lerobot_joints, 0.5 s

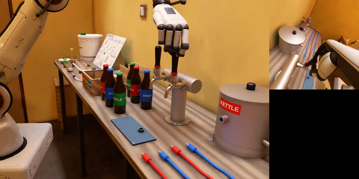R joints -29 29 60 -79 123 59, 657 175 303, 2 0 -100, 25 -97 0, 9, tips 22 44 153, 26 86 155, 9 64 89, -14 61 79, -31 60 72. Torso joints 412. Base. Camera 449 -704 467, 7 95 -31, 100 -6 1
{"j1.pos": -28.9, "j2.pos": 28.6, "j3.pos": 59.9, "j4.pos": -78.9, "j5.pos": 122.5, "j6.pos": 59.1, "grip.pos": 7, "thumb_x.pos": 22.1, "thumb_y.pos": 44.3, "thumb_z.pos": 153.0, "index_x.pos": 26.0, "index_y.pos": 85.8, "index_z.pos": 155.1, "middle_x.pos": 8.9, "middle_y.pos": 64.2, "middle_z.pos": 88.9, "ring_x.pos": -14.2, "ring_y.pos": 61.3, "ring_z.pos": 79.3, "little_x.pos": -31.1, "little_y.pos": 59.7, "little_z.pos": 71.8, "t1.pos": 412.0, "forward.pos": 0.0, "left.pos": 0.0, "turn_left.pos": 0.0}

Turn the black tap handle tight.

{"j1.pos": -28.3, "j2.pos": 37.5, "j3.pos": 46.1, "j4.pos": -93.0, "j5.pos": 145.5, "j6.pos": 50.7, "grip.pos": 0, "thumb_x.pos": 26.1, "thumb_y.pos": 61.3, "thumb_z.pos": 147.0, "index_x.pos": 28.5, "index_y.pos": 69.4, "index_z.pos": 148.1, "middle_x.pos": 9.0, "middle_y.pos": 63.4, "middle_z.pos": 89.5, "ring_x.pos": -14.4, "ring_y.pos": 61.7, "ring_z.pos": 79.0, "little_x.pos": -30.5, "little_y.pos": 59.7, "little_z.pos": 71.8, "t1.pos": 411.7, "forward.pos": -0.1, "left.pos": 0.0, "turn_left.pos": 0.0}
